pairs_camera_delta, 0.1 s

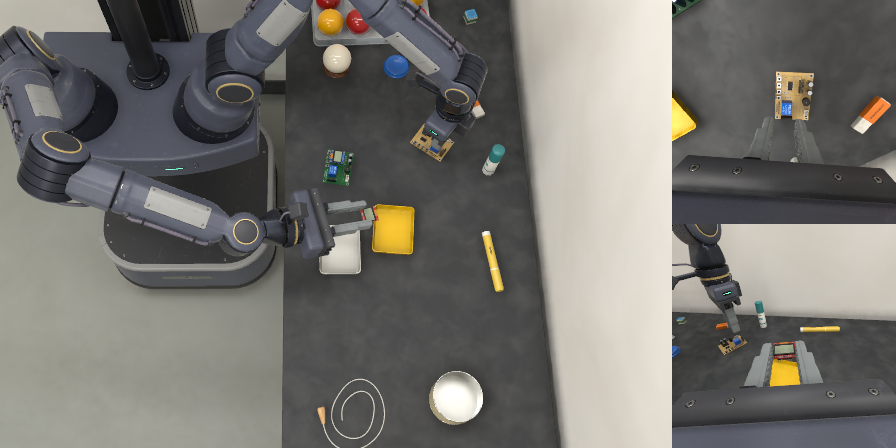R 45 -15 1336, 92 -15 36, 27 91 -32, 27. L 211 -173 1493, -3 34 94, 61 -74 29, 25. Camera 2182, 3 -35 -94

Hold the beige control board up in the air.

R: position x=+0 y=+0 z=+0 rotation rx=-0.1 ry=+0.1 rz=+0.0 grip=-14 | L: position x=+2 y=+5 z=+25 rotation rx=-0.5 ry=-0.7 rz=-2.4
